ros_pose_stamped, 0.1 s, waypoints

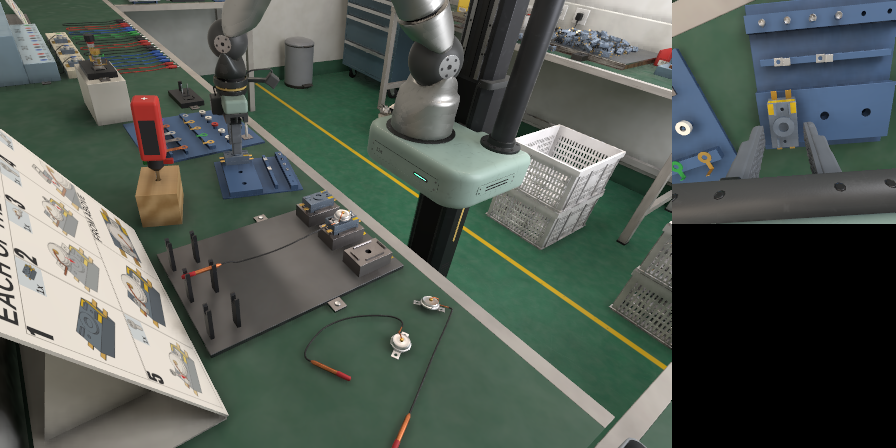R 429 -194 62, 0 0 -100, 26 97 0, 39. Base. Camera 772 632 503, -50 -63 -60, -82 57 8
pose: {position: {x: 0.4286, y: -0.1939, z: 0.0619}, orientation: {x: -0.132, y: -0.991, z: 0.000, w: 0.001}}
gripper: {position: 0.0391}
base: {forward: 0.0000, left: 0.0000, turn_left: 0.000}

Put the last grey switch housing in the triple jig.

pose: {position: {x: 0.4286, y: -0.1941, z: 0.0528}, orientation: {x: -0.132, y: -0.991, z: 0.000, w: 0.001}}
base: {forward: 0.0000, left: -0.0003, turn_left: 0.000}
